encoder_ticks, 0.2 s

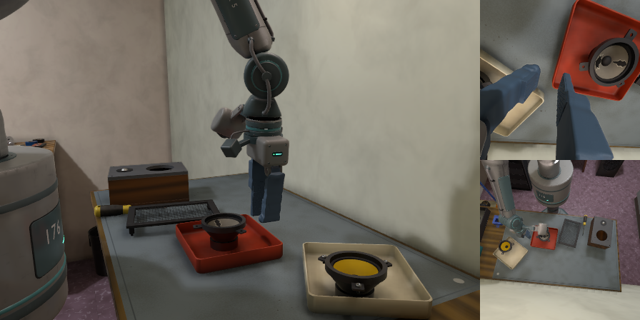R joints 1 42 113 12 27 -22, 526 17 910, -2 10 -100, -17 98 10, 30. Torso joints 280. Base. Camera 365 -644 1140, 18 96 -19, 98 -19 -2
2057,2527,3330,2188,2351,1803,30,280,0,0,2048

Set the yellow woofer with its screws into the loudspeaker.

2111,2547,3266,2159,2400,1790,30,280,0,0,2048
